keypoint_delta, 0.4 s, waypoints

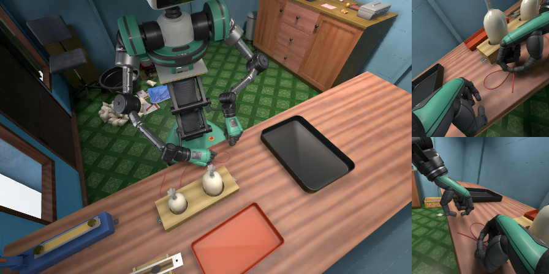R -19 777 478, 36 84 41, 92 -26 -29, 0, tips 18 39 107, 19 51 108, 7 45 63, -10 43 56, -22 42 51. L 72 774 552, -12 99 -4, -39 -1 92, 4, tips 17 -33 106, 18 -61 108, 6 -43 74, -10 -40 66, -21 -39 60. Base. Camera 796, -4 80 60, 100 5 0

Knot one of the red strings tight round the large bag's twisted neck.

R500500500t501508495i502492494m500500501r500500500l500500500 L489515453515502503496500499t500501499i499500500m500500500r500500500l500500500 B500500500
